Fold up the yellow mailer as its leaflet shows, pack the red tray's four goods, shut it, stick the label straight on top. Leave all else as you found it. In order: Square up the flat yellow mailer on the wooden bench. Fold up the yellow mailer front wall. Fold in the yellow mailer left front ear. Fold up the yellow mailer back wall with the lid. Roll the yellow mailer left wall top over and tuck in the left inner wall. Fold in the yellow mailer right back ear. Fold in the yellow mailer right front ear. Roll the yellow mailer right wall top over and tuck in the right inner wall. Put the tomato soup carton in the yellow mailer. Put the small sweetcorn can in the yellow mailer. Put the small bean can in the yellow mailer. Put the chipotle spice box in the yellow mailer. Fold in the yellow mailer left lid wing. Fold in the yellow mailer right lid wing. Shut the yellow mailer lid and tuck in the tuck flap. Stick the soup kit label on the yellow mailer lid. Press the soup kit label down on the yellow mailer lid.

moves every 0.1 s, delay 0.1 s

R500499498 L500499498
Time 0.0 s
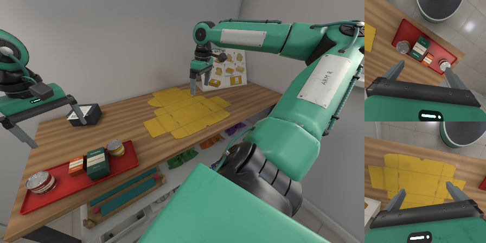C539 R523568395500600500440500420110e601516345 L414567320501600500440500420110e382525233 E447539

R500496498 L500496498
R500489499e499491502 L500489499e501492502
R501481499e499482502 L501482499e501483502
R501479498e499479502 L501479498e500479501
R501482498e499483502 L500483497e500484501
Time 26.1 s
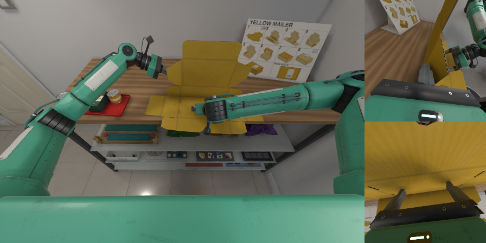C552 R531622368499570572400501498110e619558321 L495588387590543502502500400000e391590317 E500552

R501506499 L502508460
L502511465
L502510474
L501498504
L500487536e520490520
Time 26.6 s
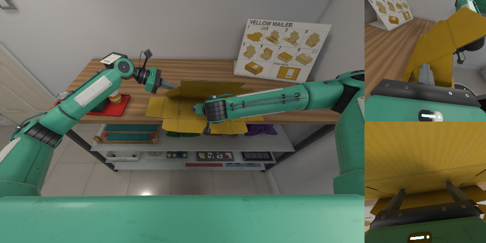C552 R531622368500570572400501498110e620558321 L496592370591542502502500400000e381595308 E500552

L500488554e529486527
L499496556e532489525
L488504549502500502500e525489520
L475508542505501505500
L462511534507503508500
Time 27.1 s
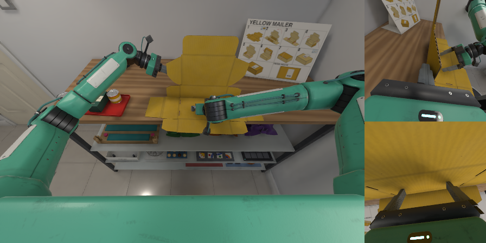C552 R531622368500570572400501498110e619558321 L492590396590544501501501400000e393590319 E500552

L456513527509505511500
L459514514511506512500
L469514497513507511500
L483513474515508511500
R501504499 L496512456517509511500
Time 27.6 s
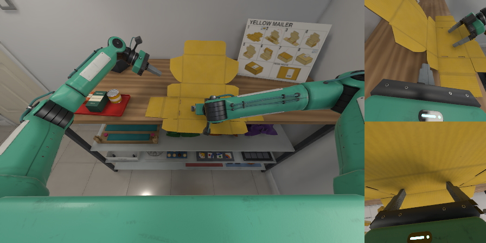C552 R531622368500570572400501498110e619558321 L473597403580560503488520403000e392584320 E500552

R501499499496500501500e500494500 L503512447519510511500e465504474
R501492499493500501500 L505512445519511511500
R501489500488500500500 L507511446518511512500
R502491501483500500500 L511509446517511513500
R502496502478500500500 L514508447517513516500
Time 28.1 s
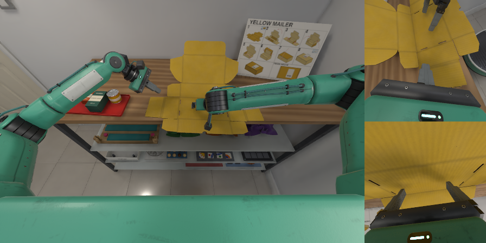C552 R531619368500579561400501498110e620554321 L475604375566574512464546419000e374586306 E500552

R502499502475500500500 L517509448516514519500
R502501502474500499500e490491506 L519508450516514520500
R502501502474500499500 L521507451516515520500e513489516
R502500501474500500500 L523507453515515521500e523488524
R503500500474500500500 L526508455515515521500
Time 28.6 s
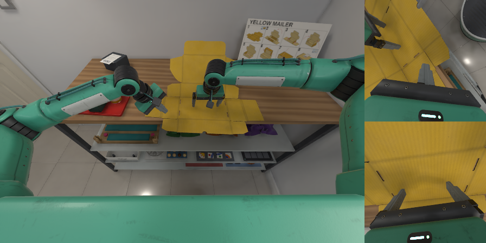C552 R532619370500598519400501498110e616549323 L485608348542588524428548449000e374582308 E500552

R503499500474500499500 L531510460514515522500
R502498501474500499500 L535512465512515522500
R502499501474500500500 L539513469511515522500
R501501499475500500500 L540515472511516522500e579488533
R501504499484500500500 L540517477510515521500e579477527
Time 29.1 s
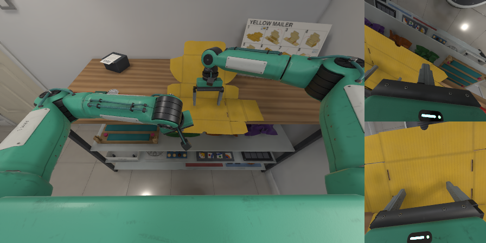C552 R533619371500596471400500498110e606553328 L503615329513591538404521483000e402577326 E500552

R500508499492500500500 L537521486508512519500e572474519
R500511499496500499500 L530529502505507511500e548494507
R500512499497500499500 L521535515e520511500
R498508500 L509524514e504512498
L502509506
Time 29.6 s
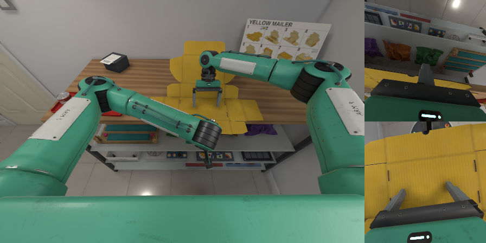C552 R533622371501590457400500498110e599558331 L519630329498588547400499498000e433572335 E500552

hold
hold
L499499500500500500500
hold
L500495502500502500500
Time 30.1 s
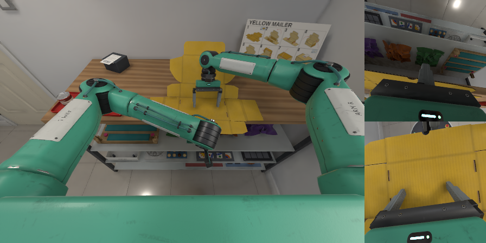C552 R533622371501590457400500498110e598558332 L519631330499588547400500498000e433573335 E500552

L501487506500505500500
L501481508500505500500
L501478508
R499507499 L500475511
L500473516e493482502
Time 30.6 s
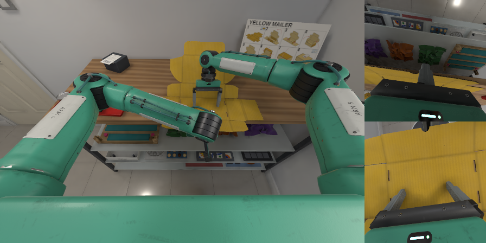C552 R534622372501590457400500498110e598558332 L520623332502589546400500504000e431569336 E500552

L501474522e495482501
L501476526e492483501
L501482529
L500488531
L500495532
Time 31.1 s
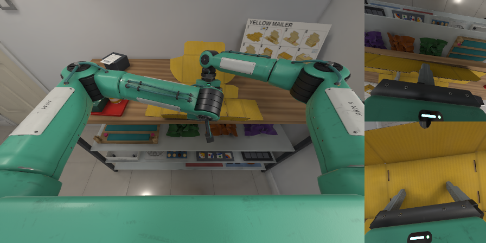C552 R533622372501591458400500499110e598558332 L521611344502589546400500504000e429560336 E500552

L500502531
L500508528
L500512524
L497507506
L491493476e494496499
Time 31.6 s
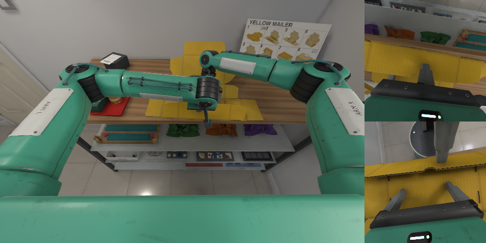C552 R533622372501591458400500499110e598558331 L521614357502588547400500504000e427561336 E500552

L483489457499500498500e484496498
L476497456496501494500e468505495
L470504466492503487500e447519487
L468503477487505479500e424525476
L466502483484507473500
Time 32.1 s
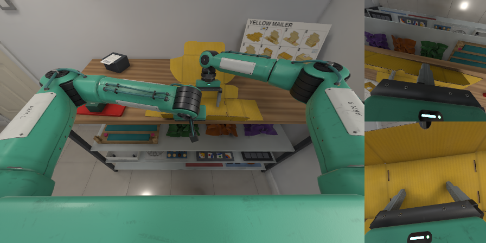C552 R533623372501591458400500499110e598558331 L510612339516590539401514507000e413564333 E500552

L466501486483507472500
L466502490483507472500
L466506495483507472500
L466511504485507473500
L467515515486506475500
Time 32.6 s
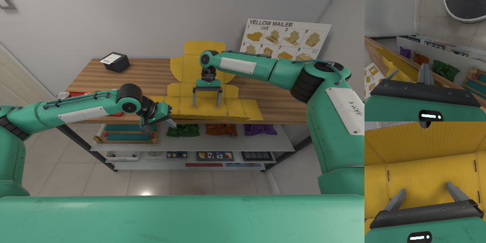C552 R534622372501591458400500499110e599558331 L492613335564577508423563507000e371578307 E500552

L474510524490504482500
L486498530496501491500
R500507497 L499490532
L508490533e518498522
L516494531500500501500e522498526
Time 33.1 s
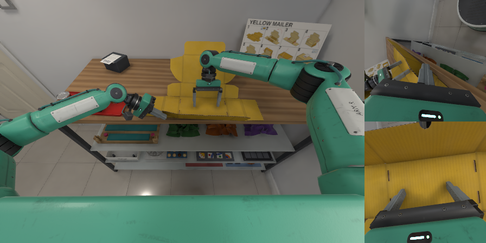C552 R534622372501591458400500499110e599558331 L483614349579561497439579502000e364585295 E500552

L523495526
L529495517
L534495508
L535496498
L534497490
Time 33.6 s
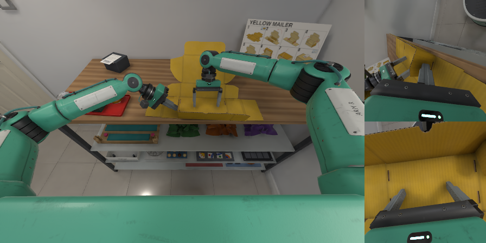C552 R534622372501591458400500499110e599558331 L497612359579562496438579502000e376585308 E500552

L526499486
L515501489
L497498499e498496500
L477493511
L461490515
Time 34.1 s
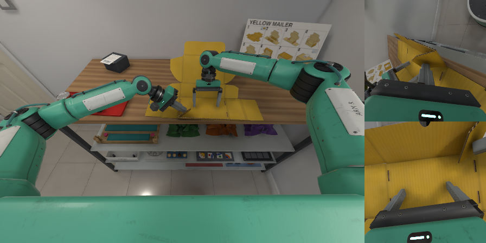C552 R533622372501591458400500499110e599558331 L504611356579562497438579502000e381585312 E500552

L453490509
L462493502
L482496500
hold
hold
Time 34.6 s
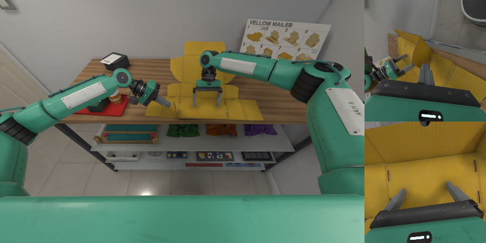C552 R534622372501591458400500499110e599558331 L487607360579562497439579502000e371583304 E500552

hold
hold
hold
L501500500
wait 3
R508484498507502500500 L495498507
R519463498513507501487 L489497514
R531455497513515506500e551475474 L487495516
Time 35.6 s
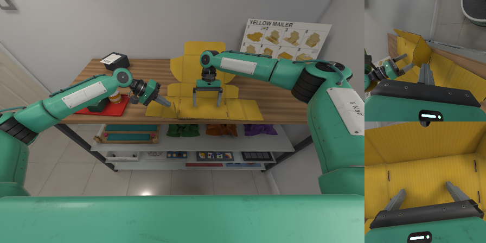C552 R535620371501592461400501500110e602556330 L487607361579562497438579502000e371583304 E500552

R539464496511522512484 L488496515e502497503
R544470497510526515500 L490498516
R545473499509528516488 L491499518
R542479501507528516500 L492501518
R538485504504527515500 L492501520
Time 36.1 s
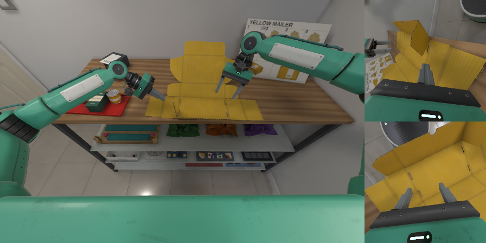C552 R555601370471595487410477537070e633549309 L480606370579562496438579502000e372582306 E500552

R536493507496527513500 L494502521
R535499511488526513500 L496503521
R532506514484525513500 L497505521
R529509516483526512500e504508496 L498505521
R525511519483526512500e500507501 L497504521
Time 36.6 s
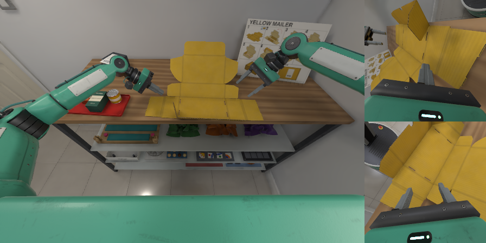C552 R574598375445584499447466578070e647555293 L477608382579562496439579502000e377583310 E500552

R521512522483525512500 L497503520
R513516525479521510500 L497504521
R504518529475517509500 L498503521e517497513
R497521532472515509500 L497504521
R494520531474514508500 L497504519
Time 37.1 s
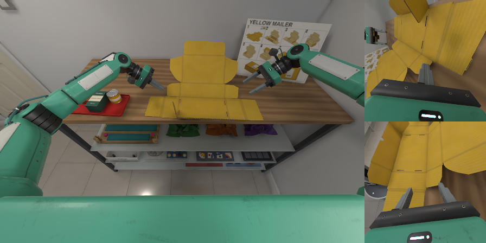C552 R584606389429570496491496599070e642560300 L476610394579562496438579502000e384583316 E500552

R495512519484509504500 L498503511
hold
R500498498
hold
R499500499
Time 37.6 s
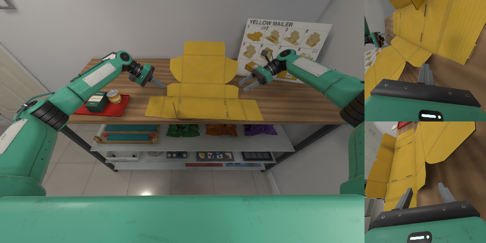C552 R583612397423563490504521598070e631565311 L475612399579562497438579502000e388582318 E500552

hold
L499500500
hold
hold
hold
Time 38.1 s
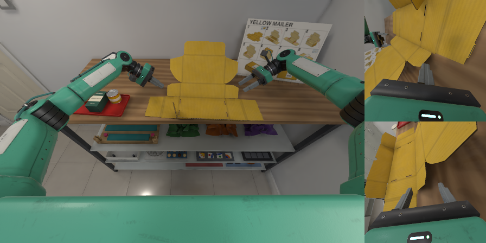C552 R583612397423563490504520598070e631565311 L475612399579562497438579502000e388583318 E500552

R478499501500502510500
R456499502501504519500e493532500
R450501502501505522500e491543498
R455499501501505520494e489544498
R464498500500504516500e488537498
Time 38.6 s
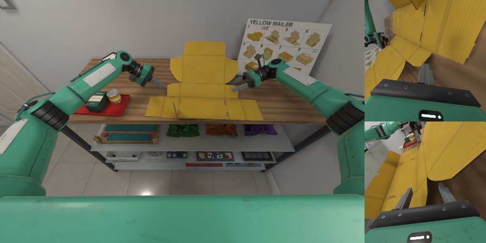C552 R566613399409542495504520598070e630575310 L475612399579562497438579502000e389583318 E500552

R474498499500503512478e489528499
R486495494e495520496
R495492488500501502478e503513491
R499490485
R499491485501500500478
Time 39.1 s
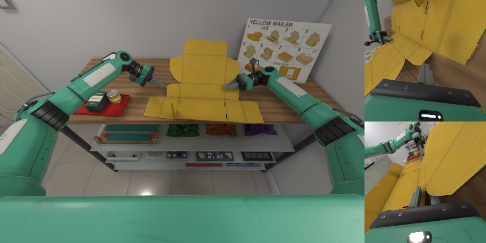C552 R557611396404529499505521598022e628589306 L475612399579562497438579502000e389583318 E500552

R499490485
R500493486500500500500
R501498492
R500500497
hold
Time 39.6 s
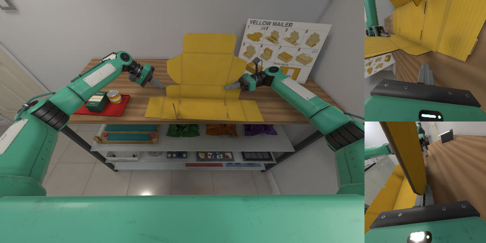C552 R557607390404528499505521598003e634588301 L475612400579562497438579502000e389583318 E500552

hold
L516505491
L530510482
L524506473501499501500
L508496469503497502500e479497488
L507492469505495503500
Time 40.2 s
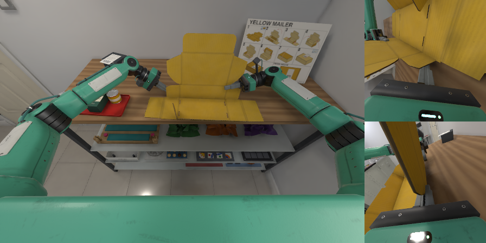C552 R556607390404528499505521598003e634588301 L484615393578562497438578502000e388585317 E500552

L515492473506493504500
L523493479507492505500
L528494483508492506500
L531495488509492506500
L532496494509492506500
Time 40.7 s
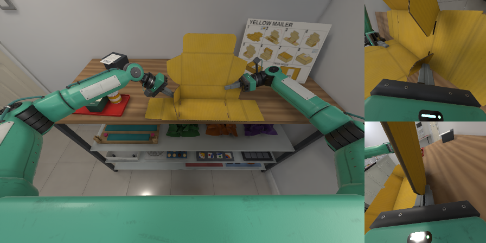C552 R557607390404528498504521598003e634588302 L493611380572568515431572502000e381579314 E500552

L532498503509492506500
L530500511509493505500e528492519
L523501516506495503500
L514502516
L501501505
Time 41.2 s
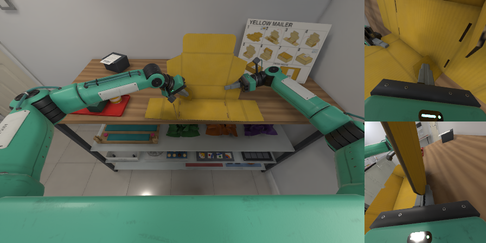C552 R557607390404528498505521598003e633588301 L509611383561571534424565503000e391575322 E500552

L490499491499500500500
L479498479495500498500
L471498473489499496500
L470499477481498494500
L473498484474498492500
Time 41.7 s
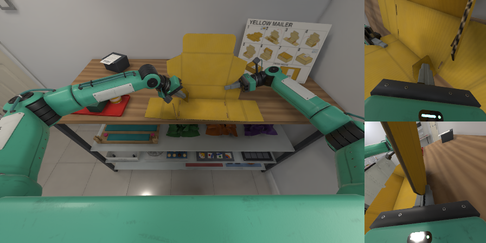C552 R557607390404529499505521598003e634588301 L503611378563572529425566497000e385576318 E500552

L472497488470498490500
L469496490470497490500e486506488
L465495493473491493500
L461493497475485498500
L456493499476481501500
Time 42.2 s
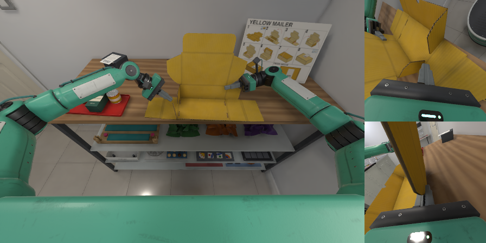C552 R557607390404529498505521598003e634588301 L486610372573568499438566457000e376578311 E500552

L452492501477479503500
L451493502478478503500
L455495504478478503500e484487486
L464499508478479503500
L473502512478479503500
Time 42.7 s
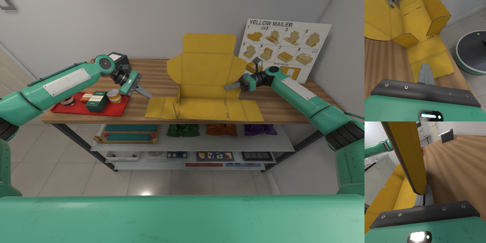C552 R557607390404529499505521598003e634588301 L462607373572570497463535414000e365572301 E500552

L481505515478478503500
L486507515480479503500
L493504510488487502500
hold
hold
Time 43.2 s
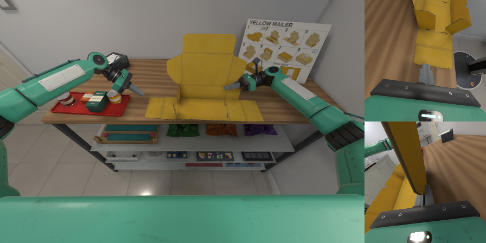C552 R557607390404529498505521598003e634588301 L452609380570572497495500400000e365570302 E500552

hold
hold
hold
L500499498
hold
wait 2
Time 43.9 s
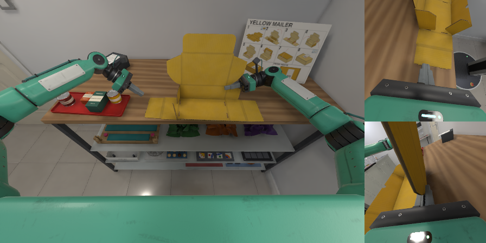C552 R557607390404529498505521598003e634588301 L452609380569572497496500400000e365570302 E500552

R501492501498500503500 L502500499
R502484503494499505500 L503500499
R503478503493499506500 L503500499
R503478503493500506500e491506507 L502501499
R504478503493500506500e489511506 L502501498
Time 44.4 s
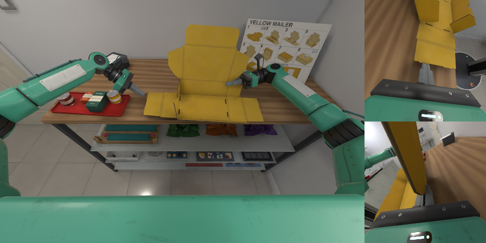C552 R558601391403522495502529596003e632588303 L453610380569572497496500400000e365570302 E500552

R503481502493500506500e489510506 L504501498
R501487501496500504500e492505505 L511501499
L520502498
L524502498e510500510
R500501499 L523502497
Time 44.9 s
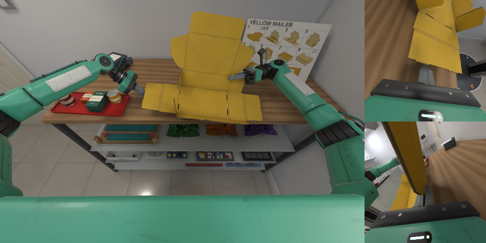C552 R559594393401516494500537593003e630591304 L459611380569572497496500400000e367571304 E500552

R499508498503500499500 L517500496500499498500
R497515496505500497500 L511499495500499496500
R496518495506501495500 L507496494500500495500
R496520495506501494500 L507496494500500495500
R497520496506500494500 L507496494500500495500
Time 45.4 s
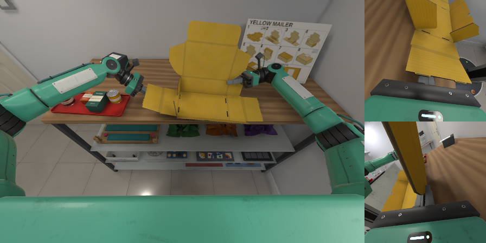C552 R558601392402521496503530595003e630592303 L467611378573568497496500400000e369572306 E500552

R497519496506500494500 L508495493500500495500
R498512497505501495500 L512487488
L515479482502500501519
R500502498502500498500 L517477477506500506500
R500502498502500499500 L518479473511499510539
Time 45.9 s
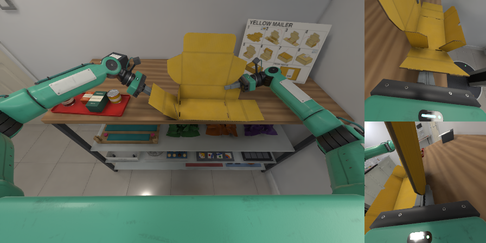C552 R557607391404527497504523597003e631594302 L473605372575566499496502400010e368572305 E500552

R500502498502501499500 L519482471513498510500e495474499
R500502498503501498500 L520486471514497507526
R500502498 L521493470514495503500
R500502498502500499500 L522498470514493499529
R500502498502500499500 L520500472513494497500
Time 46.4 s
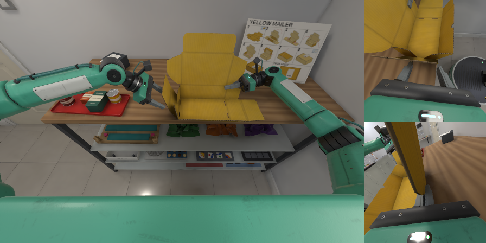C552 R556607390404528499504519598003e632594301 L484598356565573521502526404075e365560303 E500552

L518500475512495498500
R500502499501501499500 L516499479510496498500e506529502
L510499488e505531501
L502500496501499499500e503513500
L500499500
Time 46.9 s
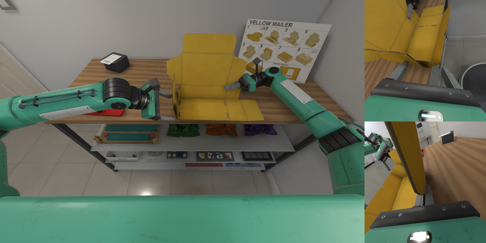C552 R556607390404528499504518598003e632594301 L491598346566565537510541410089e365569303 E500552

hold
hold
R501502499501500500500 L501500499501500500512e503505501
R501502497504500499500 L506501498504499499500e509533500
R500502496506501499500 L508503499506497498500e513558496
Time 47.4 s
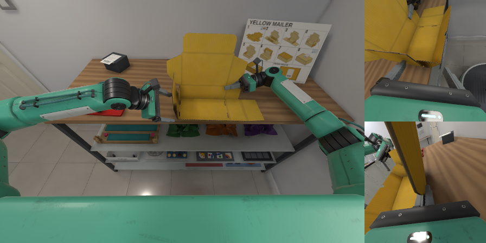C552 R556607390404528499504517598003e632594301 L491598346566565539511543410101e365570303 E500552

R500502496507501499500 L508504500508496498500e517561494
R500502496507500499500 L509503500508495498500e519552494
R500502496507500499500 L509503499508495498500e519545493
R500502496507501499500 L509503499508495498496e520540493
R500502496505501499500 L507502505506497498500e517533494
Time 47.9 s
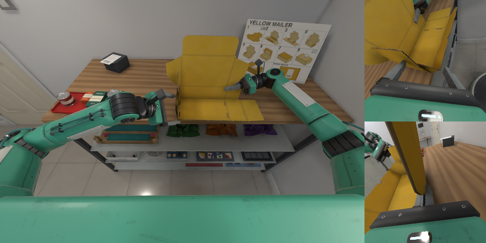C552 R556607388404528503504505600003e634595298 L496600346564556552520554418101e374598300 E500552

L505500513503499499500e515523497
L503499518e515517500
L503499519e516516501
L502499519e517516501
L502500519500499500493e517515501
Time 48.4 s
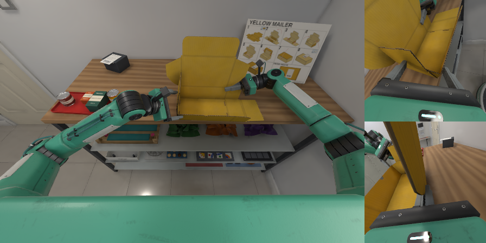C552 R556606387404529504505502600003e635595296 L498600354564553555522556420097e382610298 E500552

L506500515501505501500e512507504
L511502508502515503490
R500503499 L513505503499519507500
L513509501495517511493
L513512501490512517500
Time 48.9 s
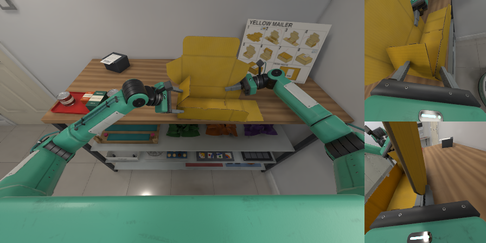C552 R557606388404529505506501600003e636595296 L502602360569559541501556417076e387610302 E500552

R499503499500499500500 L510515501487505523495
L507517501485499526500
L502517501484495526518
L498514496483497527500
L492505487484503527500e532468526
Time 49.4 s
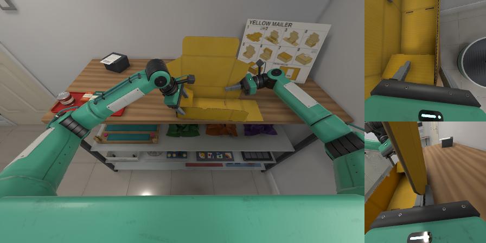C552 R556606388405529505506501600003e635595296 L505609360539590519480528406088e401597320 E500552

L489500487488512523500e521467520
L486499496495521517500e508465514
L485501504499526513500e501466510
L484501508500528512485e501464509
L488501511502529511500e503472507
